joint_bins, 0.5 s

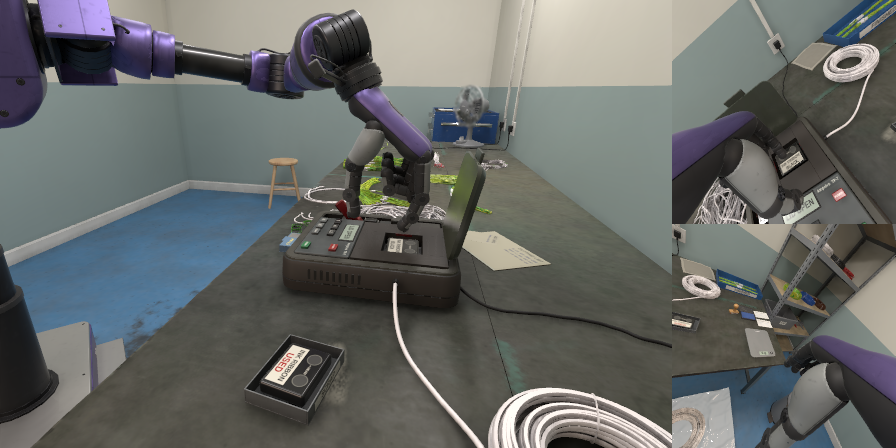R joints 105 16 -84 113 65 -98 94, 663 29 308, 0 0 -100, 100 0 0, 168, tips 26 -18 216, 37 182 218, 7 183 219, -22 184 213, -49 181 180. L joints 33 80 -23 103 60 -85 62, 665 792 138, -13 -13 -98, -69 -70 19, 49, tips 26 -30 218, 27 -134 220, 11 -76 129, -18 -71 116, -38 -68 104. Torso joints 403. Camera 1217 329 379, -79 51 -35, 54 84 1

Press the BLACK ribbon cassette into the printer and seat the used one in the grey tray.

128 128 128 128 128 128 128 255 128 128 128 128 128 128 128 128 128 128 128 128 128 128 128 124 130 120 127 126 140 133 74 128 128 128 128 128 128 128 128 128 128 128 128 128 128 128 128
